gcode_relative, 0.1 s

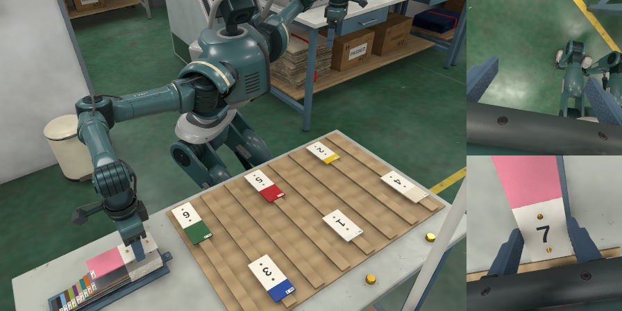R 131 -680 894, -1 -1 -100, -87 50 0, 55. L 273 359 1014, 1 1 -100, 1 -100 -1, 110. Base. Camera 609 -1002 1570, -40 66 -63, 88 48 -6

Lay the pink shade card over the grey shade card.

T1 G91 G1 X-0.2 Y-0.4 Z-7.7 A0.0 B0.0 C0.0 S44.8
